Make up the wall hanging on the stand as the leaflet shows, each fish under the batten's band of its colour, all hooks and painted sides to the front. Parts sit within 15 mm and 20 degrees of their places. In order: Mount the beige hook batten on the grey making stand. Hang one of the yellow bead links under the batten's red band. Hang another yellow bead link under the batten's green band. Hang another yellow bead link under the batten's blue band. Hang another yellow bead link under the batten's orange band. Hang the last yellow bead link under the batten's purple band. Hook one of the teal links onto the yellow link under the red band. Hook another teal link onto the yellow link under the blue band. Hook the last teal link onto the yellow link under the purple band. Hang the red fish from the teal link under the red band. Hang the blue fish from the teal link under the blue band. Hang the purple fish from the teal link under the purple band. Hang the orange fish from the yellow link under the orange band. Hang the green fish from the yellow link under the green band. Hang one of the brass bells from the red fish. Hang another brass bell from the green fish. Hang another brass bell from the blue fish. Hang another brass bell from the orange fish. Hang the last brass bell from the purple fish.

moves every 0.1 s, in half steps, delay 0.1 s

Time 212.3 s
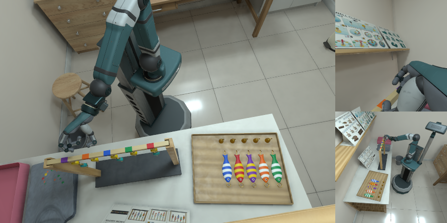C566 R410656284513557419415465462025t516519607i517575608m506544574e462608413

R591460450522472514500
R597474450520470514500
R601486450518470516500
R605494454518468516500
R609502456516468516500
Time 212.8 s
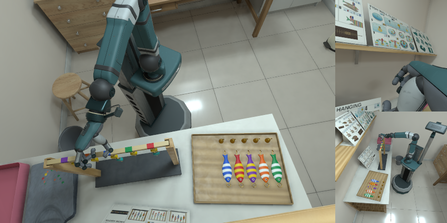C566 R431648273522572434431464437025t516519607i517575608m506544574e460607411

R611512460514468516500
R613520462512468516500
R613526466512468514500
R613532470512470514500
R610538476510470514500
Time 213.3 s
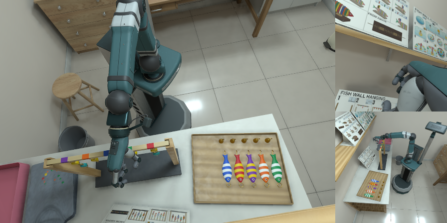C566 R461652262526585454460466415025t516519607i517575608m506544574e459608401

R610542478508470514500
R610548482508470514500
R608552484508470514500
R606556488506472514500
R604560492506472514500
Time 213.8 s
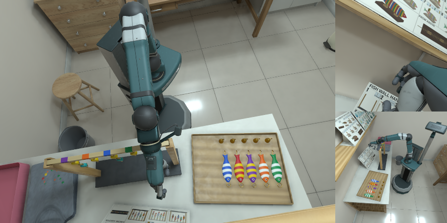C566 R488663257524592468489470405025t516519607i517575608m506544574e462610389

R602564494506472514500
R598566496506474514500
R596570498506474514500
R592572500504476512500
R590574502504476512500
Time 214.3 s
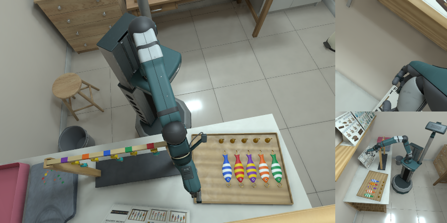C566 R511678255518596478513475404025t516519607i517575608m506544574e469614376

R586576503504476512500
R584578505502476512500
R582580505502478512500
R580582505504478512500
R578584507504478512500
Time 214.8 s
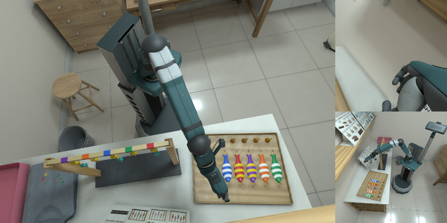C566 R534701256510598485538482409025t516519607i517575608m506544574e479622365

R576584507502478512500
R574586509502480510500
R570588509502480510500
R568588509502480510500
R566590511500482510500
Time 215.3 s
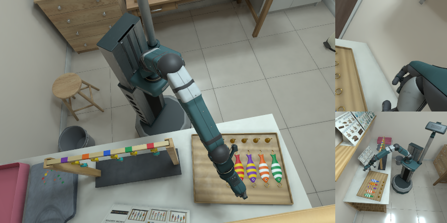C566 R553724257501599489557490418025t516519607i517575608m506544574e491635354

R564592511500482510500
R560592511500482510500
R558594511502484508500
R550588509500486508500
R542580507500488506500
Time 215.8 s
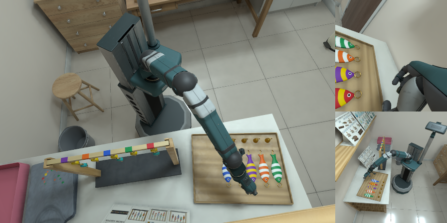C566 R569749259493599490570498428025t516519607i517575608m506544574e503654347

R528564504500492504500
R518550504
R510534504500498500500
hold
hold
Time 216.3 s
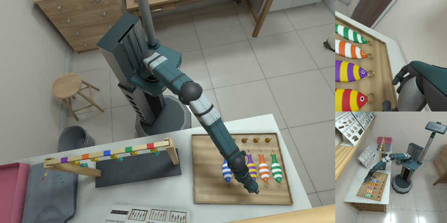C566 R574763260491599490574500432025t516519607i517575608m506544574e509667344

hold
hold
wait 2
R500498498
hold
hold
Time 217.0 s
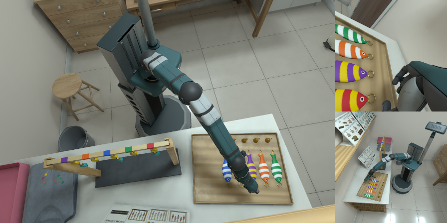C566 R574762260491599490574500432025t516519607i517575608m506544574e509668344

hold
R500520500496492504500t500501499i500498499
R500540498492488506500t501506499i501494498m500500498
R500558498492488506500t500502499i500497499m500500501
R498562498494490506500t501506499i501494499m500500498
R500552500496494504500t500499500i500500501m500500501
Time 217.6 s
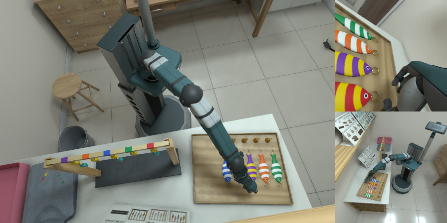C566 R574768259489598486577500436020t516522606i517571607m506544573e510672343

R500540500t500498501i499503501
R500528500i499504501
R500520500
R500510500
hold
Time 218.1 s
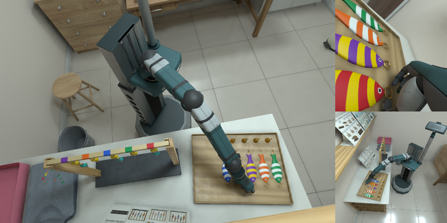C566 R574779259487598483580500439021t516522606i517572607m506544574e510680342

hold
Rt501505500i501496501
hold
hold
R498506502t500502500i500496501
Rt500502500i500496501
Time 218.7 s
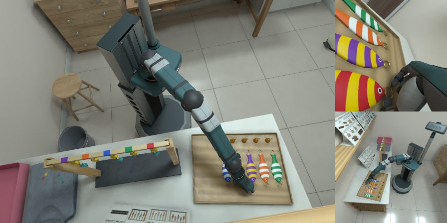C566 R574780259488598483580500439016t517526607i518569607m506544574e511680342

Rt500497500i500496501
Ri501496501
Ri501496501
Ri500496501
Ri500496501
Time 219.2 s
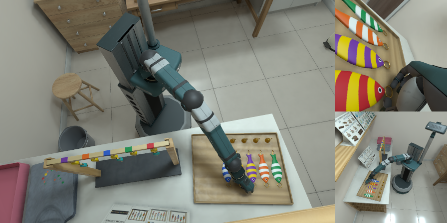C566 R574780259488598483580499439015t517524607i518563607m506544574e511680342

Ri500496501
Ri501495501
Ri500500501
Rt500503499i500499499
Rt500505499i500498499m500500497
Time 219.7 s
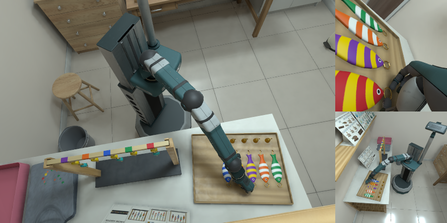C566 R574779259488598483580499439013t517523607i519559608m506544574e511680342

Rt500504499i500498499
Ri500497499m500500497
Rm500500497
Rm500500497
Rm500500497
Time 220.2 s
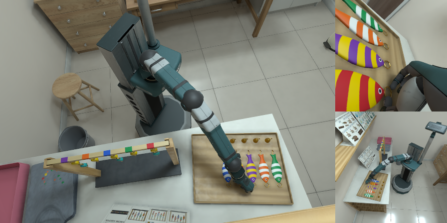C566 R574780259488598483580500439011t517526606i518560607m506544570e511680342

hold
R500502500498498500500
R506496502494494500500
R514486502490490500500m500501499
R520476504486486500500m500501498
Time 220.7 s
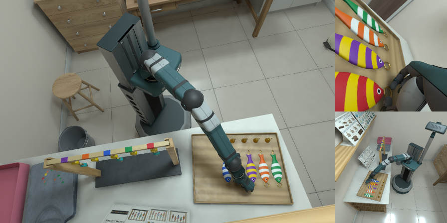C566 R575779259488597480581498442011t517526606i518560607m506544567e511679342

R524462506478484498500
R526454512472480496500
R528448518468480495500
R526446522468480493500t500501499
R522444524466482491500
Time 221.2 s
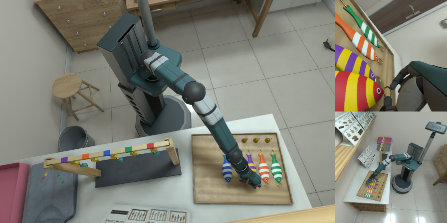C566 R581769261494591459589486456011t517526606i518560607m506545565e512670345

R518444526466484489500
R513446530466486489500
R507448534466488489500
R503448538464488487500m500500501
R497450540464490485500
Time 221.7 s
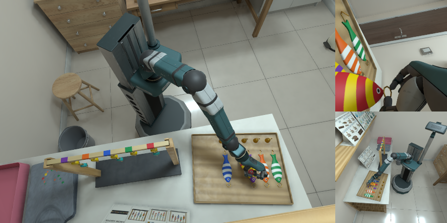C566 R587752268510571431592466479011t517526606i518560607m506545565e512658351

R493452542464492485500
R489456546464492485500
R485462550464494483500
R481466550464494483500
R479470552464496483500
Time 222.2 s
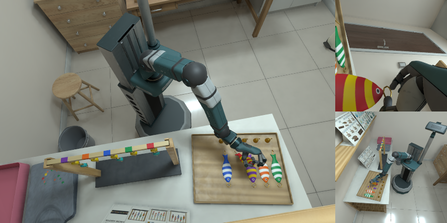C566 R585739280524543413587450499011t517526606i518560607m506545566e513652356

R477474554464496483500
R475476556464498483500
R473472556464498481500
R471464556464500481500
R471452558464500481500
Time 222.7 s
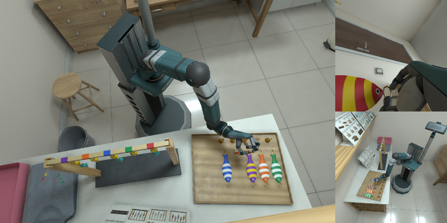C566 R579730293530512405580442518011t517526606i518559607m506545566e516654358

R473444530472504486500
R478442482486508492500
R483452444496510498500
R485468426498512500500
R489482432500510500500
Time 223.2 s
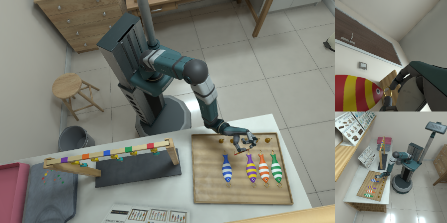C566 R573715293525491404575439525011t517526606i518559607m506545566e514651358

R491486444500508500500
R493490464500506500500
hold
R498500496
R498500500502500500500
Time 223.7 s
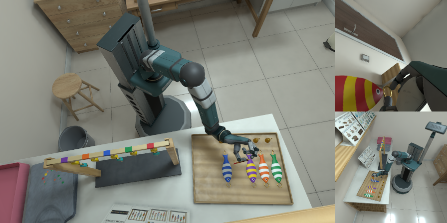C566 R570713283519491402577439521011t517526606i518559607m506545566e510651355

hold
R500500500
B498500500
B491500500
B481500500
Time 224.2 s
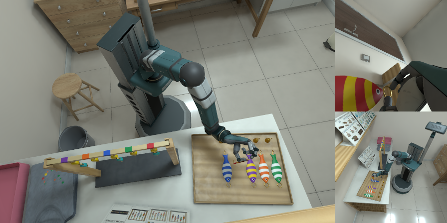C566 R570713283520492402577439521011t517526606i518559607m506545566e510651355

B471500500
B462500500
B453500500
B446500501
B440500501
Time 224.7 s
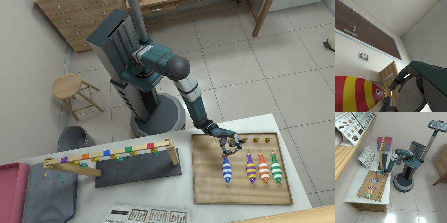C566 R554713293520492402577439521011t517526606i518559607m506545566e496651364

B436500501
B432500501
B430500501
B430500500
B432500500
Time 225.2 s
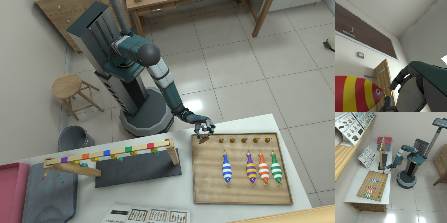C566 R524713312520492402577439521011t517526606i518559607m506545566e467651382

B434500501
B438500501
B445500501
B452500500
B461500500
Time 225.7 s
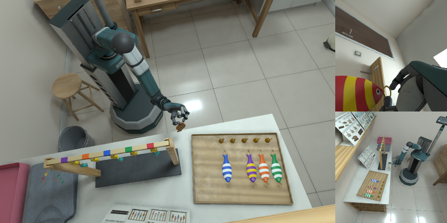C566 R496713329520492402577439521010t517526606i518559607m506545566e438651399

B469500500
Ri501496499 B479500500
B489500500
hold
hold
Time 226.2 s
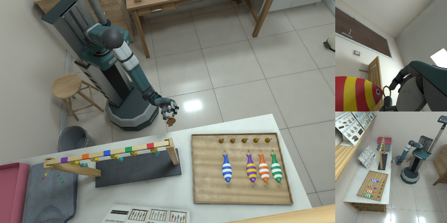C566 R486713336520492402577439521010t517526606i519559608m506545566e426651407

hold
hold
R490492480498504498500
R479486456498508494500
R465480435496510492500
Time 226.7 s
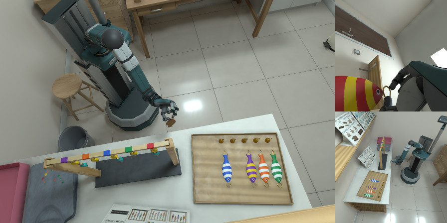C566 R485712333518490402576439520010t517526606i519559608m506545566e425651406

R455474421494514490500
R447470413494514490500
R445472413494514490500
R453476419494514492500
R465482427494512496500
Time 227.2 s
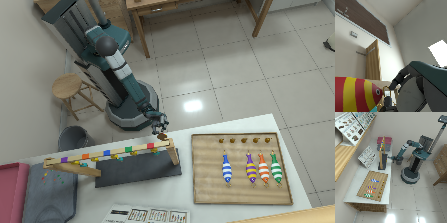C566 R471705312506484401573433515010t517526606i519559608m506545566e418653399

R481488440498508498500
R493494456500504498500
R498498476
R500500492
hold
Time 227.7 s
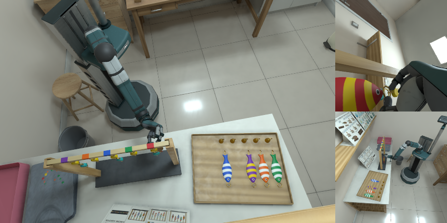C566 R467702300500482402572432513010t517526606i519559608m506545566e415658394

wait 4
R500500502
hold
hold
hold
R502502482496502498500
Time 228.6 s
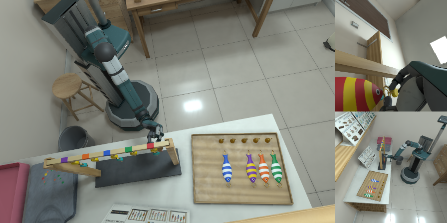C566 R467703300501482402572432513010t517526606i519559608m506545566e415658394

R505504466492502494500
R505506462
R507502468498502498500
R504498476
R504502482
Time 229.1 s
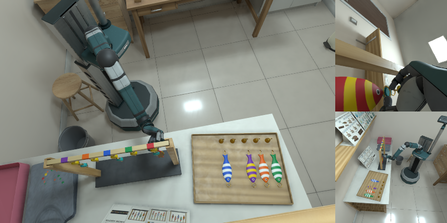C566 R468703293499479402570431514010t517526606i519558608m506545566e416665391

R502506486
R502510488
R502510490500500500500
R502512490
R502514494
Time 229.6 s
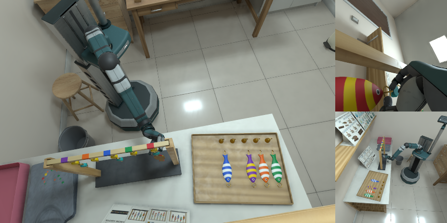C566 R469704289498479402570430514010t517526606i519558608m506545566e416669390

R500514496
hold
R500502500500500500500
hold
hold
